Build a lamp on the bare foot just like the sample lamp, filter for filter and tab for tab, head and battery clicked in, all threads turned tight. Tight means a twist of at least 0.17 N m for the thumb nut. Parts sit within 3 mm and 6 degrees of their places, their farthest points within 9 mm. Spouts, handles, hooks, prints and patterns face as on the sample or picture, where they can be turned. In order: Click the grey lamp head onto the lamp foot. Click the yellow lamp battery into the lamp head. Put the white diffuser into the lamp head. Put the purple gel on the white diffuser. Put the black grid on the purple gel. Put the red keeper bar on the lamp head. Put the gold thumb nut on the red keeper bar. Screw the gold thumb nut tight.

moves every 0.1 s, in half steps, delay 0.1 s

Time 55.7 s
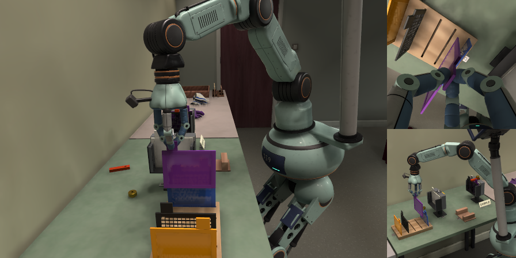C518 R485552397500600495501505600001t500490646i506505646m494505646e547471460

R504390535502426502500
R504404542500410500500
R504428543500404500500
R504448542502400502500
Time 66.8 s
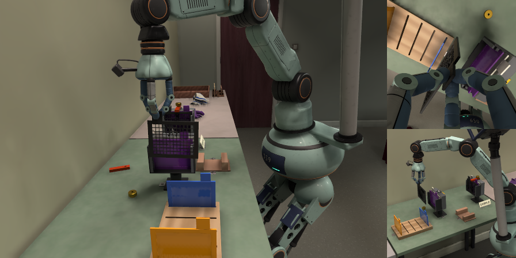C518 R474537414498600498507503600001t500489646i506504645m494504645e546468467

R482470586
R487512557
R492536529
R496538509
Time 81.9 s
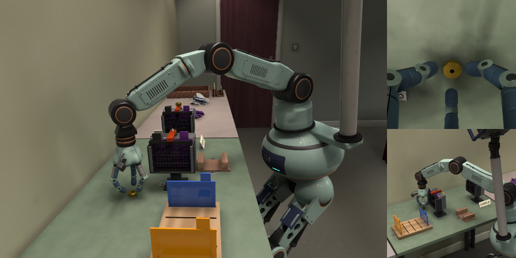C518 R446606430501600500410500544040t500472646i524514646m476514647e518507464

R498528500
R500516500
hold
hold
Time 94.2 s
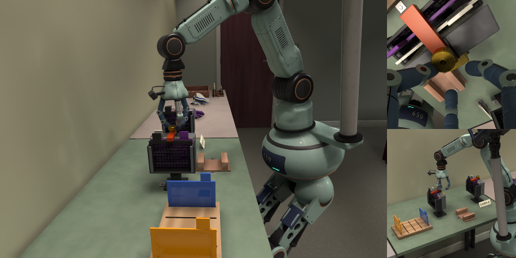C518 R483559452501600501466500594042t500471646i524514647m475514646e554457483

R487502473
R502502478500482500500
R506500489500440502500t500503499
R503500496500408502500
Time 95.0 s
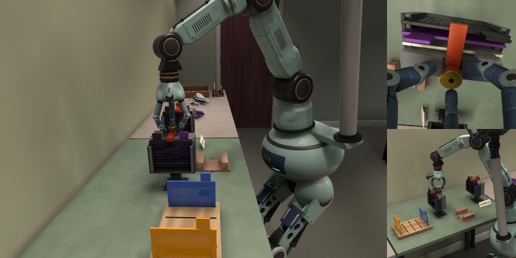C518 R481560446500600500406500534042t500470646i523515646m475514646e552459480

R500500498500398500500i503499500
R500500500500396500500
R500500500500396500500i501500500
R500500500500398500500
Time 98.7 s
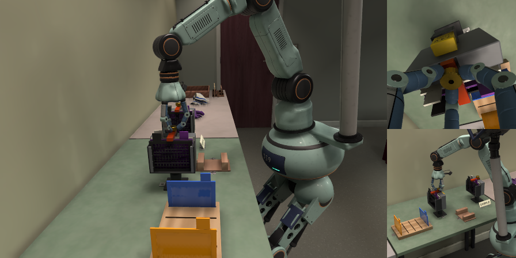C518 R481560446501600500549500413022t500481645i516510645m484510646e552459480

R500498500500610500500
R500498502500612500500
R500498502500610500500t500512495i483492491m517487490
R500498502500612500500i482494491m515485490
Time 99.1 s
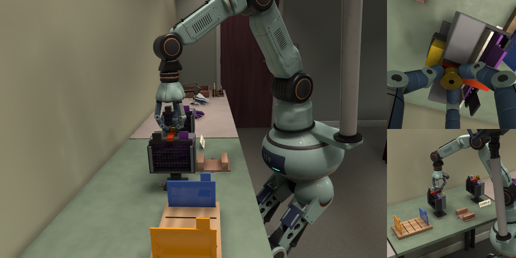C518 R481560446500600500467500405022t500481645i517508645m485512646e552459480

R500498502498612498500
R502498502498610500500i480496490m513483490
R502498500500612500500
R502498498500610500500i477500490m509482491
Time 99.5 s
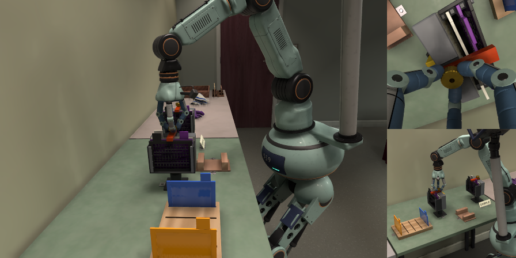C518 R481560446500600500408500461022t500481646i520505646m488513645e552459481

R500498500500610500500i476501490m508480491
R500500500500500500500t500512494i476504490m507477491
Ri477508491m505474490
hold
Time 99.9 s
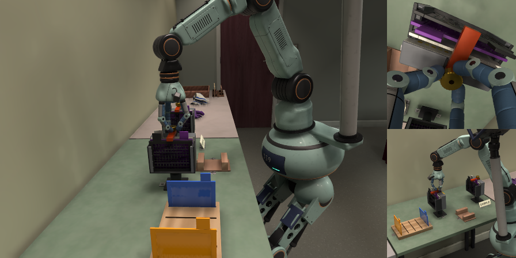C518 R481560446500600501400500509021t500482646i518501644m490516645e552459480

Rt501512494i478507491m508475489
hold
Rt501511495i480505493m510477490
Rt500505498i492500497m506490496
R501498506t500499500i501500500m500500501
R501496504t500498500i502501500m498501500
Rt500496500i502503500m495501500
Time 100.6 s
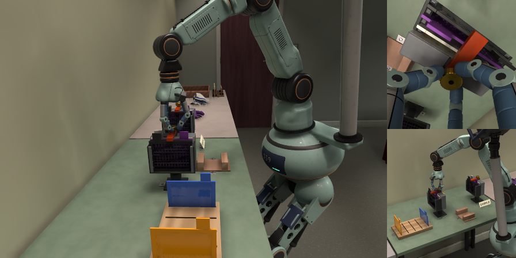C518 R481560446500600500400500500023t500481646i518503645m488516646e552459480

R500496502t500496500i502504500m495501500
R500496502t500497500
R500488502i500502499
R500472500
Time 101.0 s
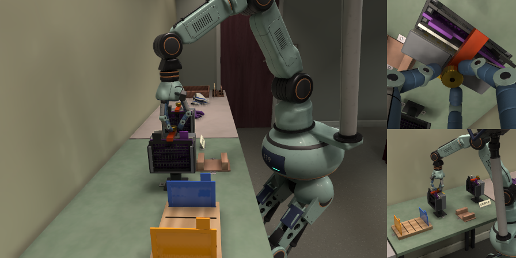C518 R481559446500600500400500501031t500476646i522506645m483517646e552459481

R500450500
R500432500t500499500i501503501m497498500
R500430500t500498501i502504502m496497501
R500440500i502505502m496497501
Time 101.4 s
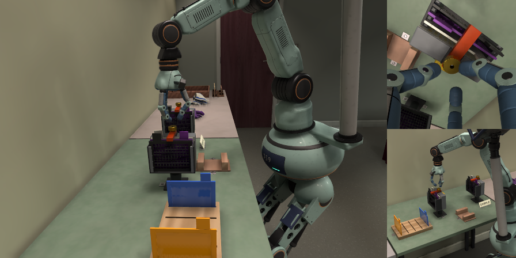C518 R481549446500600500400500501032t500476646i521507645m482517646e555457482

R500454500i501504501
R500468500t500499500m498499500
R500482500
Rm499499500
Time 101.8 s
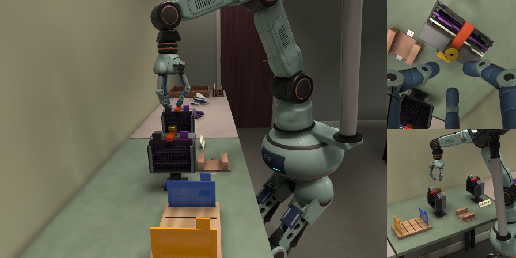C518 R481538446500600500400500501036t500474647i523512646m478514647e558456483

hold
hold
hold
hold
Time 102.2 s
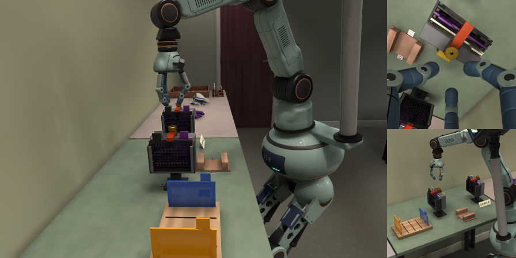C518 R481538446500600500400500501037t500474646i523513646m477513647e558455483

hold
hold
hold
hold
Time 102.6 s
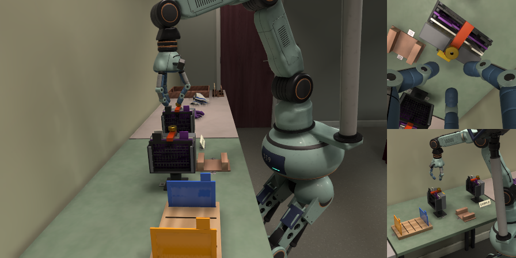C518 R481538446500600500400500501037t500474646i523513646m477513647e558456483

done
